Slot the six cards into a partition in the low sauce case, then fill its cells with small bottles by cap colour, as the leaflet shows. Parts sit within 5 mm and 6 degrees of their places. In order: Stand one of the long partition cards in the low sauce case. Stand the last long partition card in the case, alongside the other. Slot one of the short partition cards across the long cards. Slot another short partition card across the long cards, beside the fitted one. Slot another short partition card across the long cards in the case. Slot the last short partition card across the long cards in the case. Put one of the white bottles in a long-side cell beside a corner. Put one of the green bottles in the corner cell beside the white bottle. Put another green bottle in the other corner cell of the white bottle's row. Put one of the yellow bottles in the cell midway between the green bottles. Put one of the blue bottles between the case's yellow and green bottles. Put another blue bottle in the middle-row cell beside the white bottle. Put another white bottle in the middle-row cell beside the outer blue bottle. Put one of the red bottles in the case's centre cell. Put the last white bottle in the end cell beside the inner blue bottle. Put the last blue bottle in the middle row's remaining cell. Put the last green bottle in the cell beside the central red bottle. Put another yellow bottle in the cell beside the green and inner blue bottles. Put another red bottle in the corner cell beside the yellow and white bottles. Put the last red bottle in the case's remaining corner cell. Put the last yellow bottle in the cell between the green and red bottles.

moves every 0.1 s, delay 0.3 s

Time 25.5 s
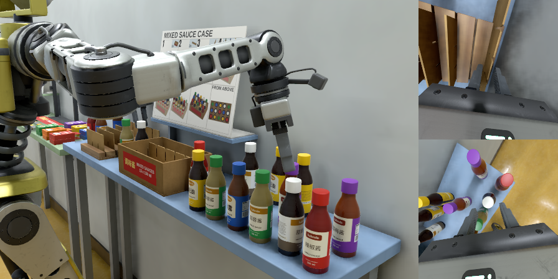C513 R537553424526597496487500401050e463512387 L433578634513599509578484561026e358506612

hold
L501500500500500500497
L501500500500500500496
L500500500500500500497
hold
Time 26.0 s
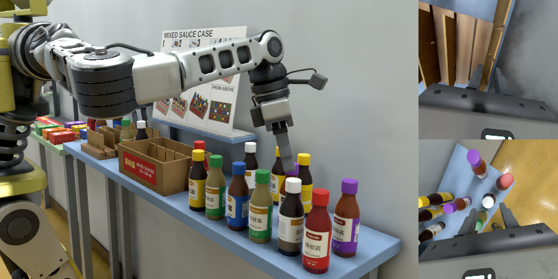C513 R537553424526597496487500401050e463512387 L433578634513599510578484561026e358506612

L500500500500500500497
hold
L500500499500500500497
hold
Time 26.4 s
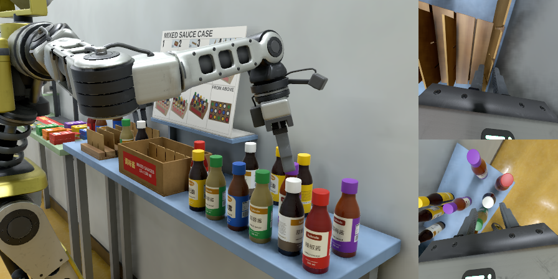C513 R537553424526597496487500401050e463512387 L433578634513599510578484561017e358506611

L500500500500500500497
hold
L500500500500500500497
hold
